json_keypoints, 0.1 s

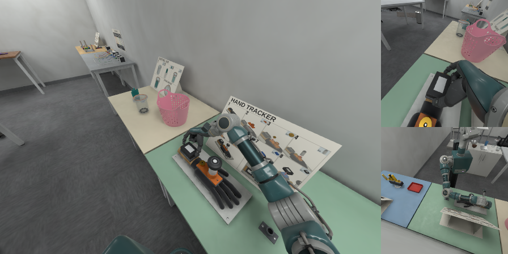R 461 242 876, -41 16 -90, 34 94 1, 54, tips 18 -1 124, 19 91 126, 6 44 63, -10 43 56, -22 41 51. Base. Camera 126 42 1347, 65 38 -66, 51 -86 0
{"arm": {"points": [510.3, 223.1, 983.9, 448.8, 207.6, 875.6, 474.1, 277.0, 876.4], "thumb": [18.1, -1.1, 124.0], "index": [18.9, 91.2, 125.7], "middle": [6.3, 44.5, 63.2], "ring": [-9.9, 42.9, 56.2], "little": [-21.6, 41.3, 51.5]}, "base": [0.0, 0.0, 0.000]}

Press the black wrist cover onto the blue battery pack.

{"arm": {"points": [518.6, 220.0, 1020.6, 456.1, 201.5, 912.1, 483.8, 277.2, 913.2], "thumb": [15.1, -5.1, 124.0], "index": [15.9, 97.0, 125.6], "middle": [6.3, 43.5, 72.2], "ring": [-9.9, 41.9, 60.2], "little": [-21.5, 40.5, 54.2]}}
